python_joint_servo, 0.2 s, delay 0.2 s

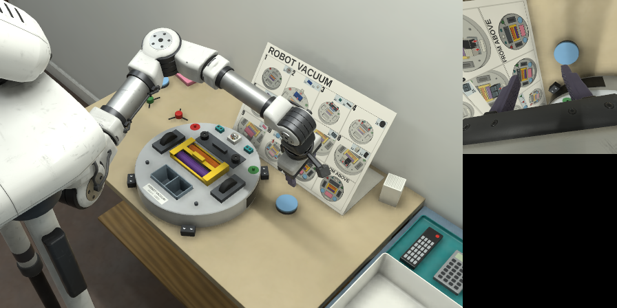R joints -22 107 94 108 94 86 -1, 712 -235 930, 32 10 -94, -94 -5 -32, 67. Torso joints 605. Base. Camera -35 -748 1906, 49 50 -72, 71 -70 0
arm.servo_j([-0.382, 1.860, 1.639, 1.890, 1.646, 1.493, -0.016])
arm.gripper.move(0.067)
torso.move(0.605)
base.move(0.000, 0.000, 0.000)

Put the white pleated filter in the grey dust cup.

arm.servo_j([-0.169, 1.866, 1.709, 1.696, 1.698, 1.496, 0.293])
